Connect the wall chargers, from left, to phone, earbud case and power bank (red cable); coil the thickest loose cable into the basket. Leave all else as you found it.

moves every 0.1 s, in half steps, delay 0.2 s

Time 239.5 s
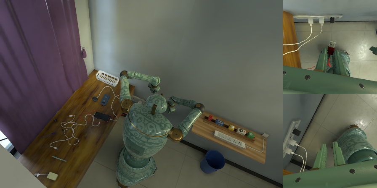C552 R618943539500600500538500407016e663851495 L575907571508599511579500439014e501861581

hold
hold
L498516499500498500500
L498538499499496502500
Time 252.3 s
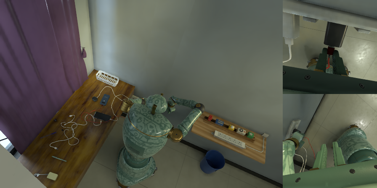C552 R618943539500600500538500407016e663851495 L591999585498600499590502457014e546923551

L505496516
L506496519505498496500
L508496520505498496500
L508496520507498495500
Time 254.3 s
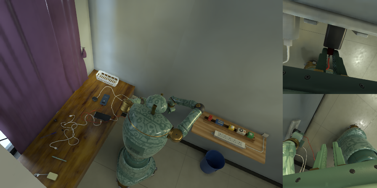C552 R618943539500600500538500407016e663851495 L593999586501600502592500461014e546923551

hold
hold
L503496508
L502496505
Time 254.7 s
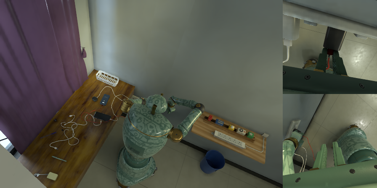C552 R618943539500600500538500407016e663851495 L593999586500600501592500462014e547923550

L499496502
L498496499503500499514
hold
hold
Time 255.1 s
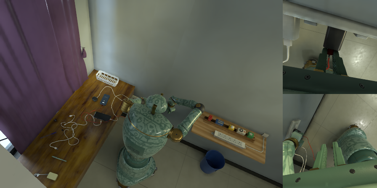C552 R618943539500600500538500407016e663851495 L593999586501600502592500462016e544923552

L500500500
hold
hold
hold
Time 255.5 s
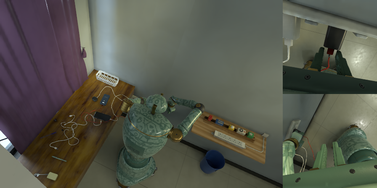C552 R618943539500600500538500407016e663851495 L592999586501600503593500462028e544923552

L499494497
L497486496
L496474494500502500500
L495462488500504500500
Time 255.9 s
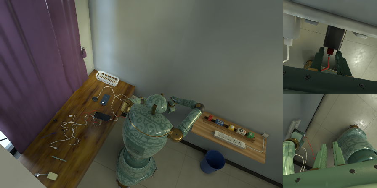C552 R618943539500600500538500407016e663851495 L592999586501600503593500462028e541923554

L492448480497512501500
L490434472497520501500e443474545
L486418466497530501500
L483410460498540504500
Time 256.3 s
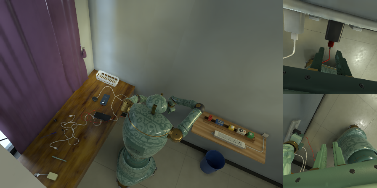C552 R618943539500600500538500407016e663851495 L591999583501600502590500456028e529920563

L479406458498550504500
L477408457496556503500
L474414462496560503500
L472422467497562505500
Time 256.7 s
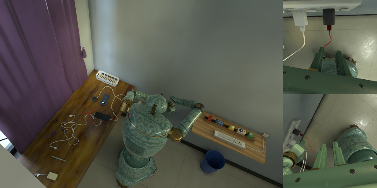C552 R618943539500600500538500407016e663851495 L587992575501600502571501430028e518911571

L469434473498564504500
L467440476498566504500
L465446480498568504500
L464450482499568502500
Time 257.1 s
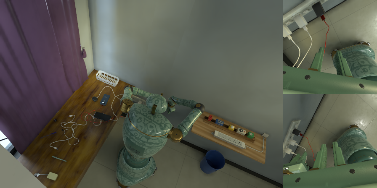C552 R618943539500600500538500407016e663851495 L581976568500600502532502405028e510904575

L464450483499566502500
L464450483496568503500
L464450483497568501500
L464450483499568502500
